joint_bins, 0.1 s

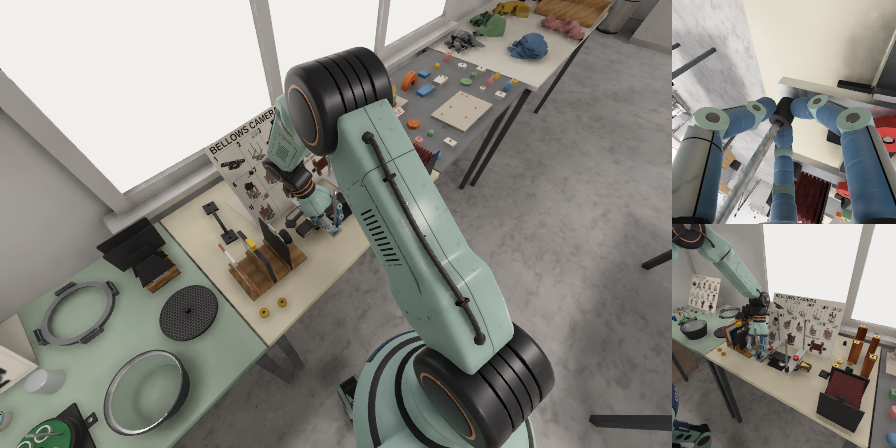R joints -7 47 94 -22 59 36, 443 -27 92, -34 -36 -87, 93 -28 -25, 16, tips 0 -17 147, 14 8 146, -14 8 147. Torso joints 310. Base. Camera 33 177 771, 50 -26 -83, -46 -89 0

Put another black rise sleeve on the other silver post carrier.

128 128 128 128 128 128 34 128 126 128 130 129 128 126 129 128 128 128 128 128
